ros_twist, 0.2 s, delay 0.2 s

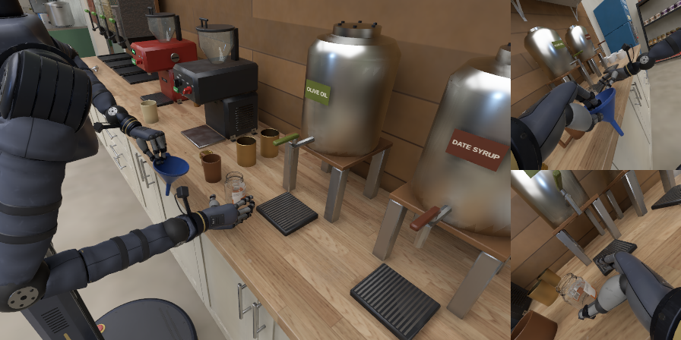R 424 -156 986, 68 68 -26, 71 -70 2, 96, tips 15 -12 123, 21 105 125, 4 107 125, -13 107 122, -28 104 103. L 297 87 1046, 9 -52 -85, -49 72 -49, 0, tips 15 -39 124, 25 -52 125, 6 -50 125, -10 -43 56, -22 -42 51. Camera 67 -764 1557, 49 67 -55, 81 -59 0

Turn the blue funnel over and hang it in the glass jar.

right_twist: {linear: {x: 0.001, y: 0.000, z: -0.002}, angular: {x: 0.00, y: 0.00, z: 0.00}}
right_gripper: {position: 0.096}
right_thumb: {thumb_x: 0.000, thumb_y: 0.000, thumb_z: 0.000}
right_index: {index_x: 0.000, index_y: 0.000, index_z: 0.000}
right_middle: {middle_x: 0.000, middle_y: 0.000, middle_z: 0.000}
right_ring: {ring_x: 0.000, ring_y: 0.000, ring_z: 0.000}
right_little: {little_x: 0.000, little_y: 0.000, little_z: 0.000}
left_twist: {linear: {x: 0.134, y: -0.109, z: 0.098}, angular: {x: -0.13, y: -0.18, z: -0.22}}
left_gripper: {position: 0.000}
left_thumb: {thumb_x: 0.000, thumb_y: 0.000, thumb_z: 0.000}
left_index: {index_x: -0.005, index_y: 0.010, index_z: -0.007}
left_middle: {middle_x: -0.001, middle_y: -0.006, middle_z: 0.003}
left_ring: {ring_x: 0.000, ring_y: 0.000, ring_z: 0.000}
left_little: {little_x: 0.000, little_y: 0.000, little_z: 0.000}
